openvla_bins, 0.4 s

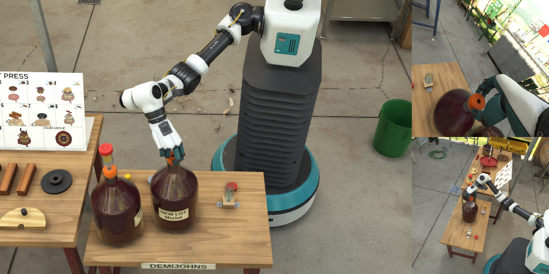R -108 61 1543, -2 69 72, 58 59 -56, 32, tips 16 23 124, 25 71 125, 6 70 125, -10 43 56, -22 42 51. Base. Camera 1483, 2 -70 -72

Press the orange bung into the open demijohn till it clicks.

128 129 129 128 128 128 116 124 88 143 131 152 134 128 151 136 128 128 128 128 128 128 128 128 128
